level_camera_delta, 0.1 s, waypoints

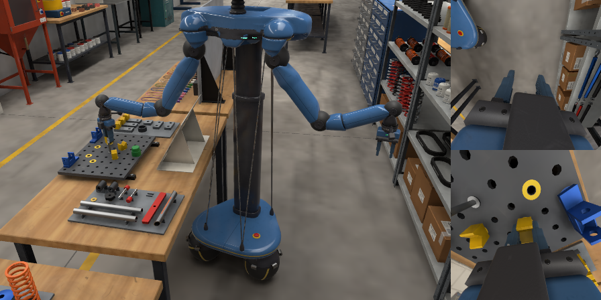R -666 962 1906, 0 100 0, -80 0 60, 28. L 727 881 1552, 1 100 0, 91 -1 -42, 47. Base. Camera 1028, -1 48 88, 100 2 0

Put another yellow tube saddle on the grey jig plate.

R499508500500500500517 L500500500500500501500 B500500500
